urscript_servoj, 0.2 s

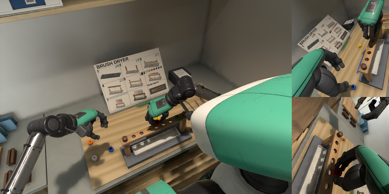R joints 58 28 -47 121 59 -86 -10, 428 11 184, 22 -7 -97, 26 97 -1, 17, tips 15 29 124, 24 61 125, 6 61 125, -10 43 55, -22 42 51. L joints 88 87 -70 117 116 -57 -17, 442 244 249, 0 -24 -97, -70 70 -17, 34, tips 14 -22 124, 24 -71 125, 7 -71 125, -10 -40 65, -22 -39 60. Torso joints 258. Base. Camera -1 247 763, 68 -30 -66, -44 -89 -5
servoj([1.0044, 0.4910, -0.8198, 2.1049, 1.0284, -1.5015, -0.1659]) # right
rq_move(211) # right
set_thumb([0.015, 0.029, 0.124]) # right
set_index([0.024, 0.061, 0.125]) # right
set_middle([0.006, 0.061, 0.125]) # right
set_ring([-0.010, 0.043, 0.055]) # right
set_little([-0.022, 0.042, 0.051]) # right
servoj([1.5278, 1.5121, -1.2291, 2.0402, 2.0302, -0.9990, -0.2910]) # left
rq_move(165) # left
set_thumb([0.014, -0.022, 0.124]) # left
set_index([0.024, -0.071, 0.125]) # left
set_middle([0.007, -0.071, 0.125]) # left
set_ring([-0.010, -0.040, 0.065]) # left
set_little([-0.022, -0.039, 0.060]) # left
set_torso([0.258])
set_base([0.000, 0.000, 0.0000])

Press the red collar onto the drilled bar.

servoj([0.9693, 0.4987, -0.8410, 2.1124, 0.9791, -1.4638, -0.1561]) # right
rq_move(251) # right
set_thumb([0.016, 0.044, 0.120]) # right
set_index([0.023, 0.054, 0.123]) # right
set_middle([0.005, 0.054, 0.122]) # right
set_ring([-0.010, 0.044, 0.055]) # right
set_little([-0.021, 0.042, 0.051]) # right
servoj([1.5271, 1.5126, -1.2294, 2.0394, 2.0319, -0.9982, -0.2928]) # left
rq_move(166) # left
set_thumb([0.014, -0.023, 0.124]) # left
set_middle([0.006, -0.071, 0.125]) # left
set_little([-0.021, -0.039, 0.060]) # left
set_base([0.000, 0.000, 0.0003])
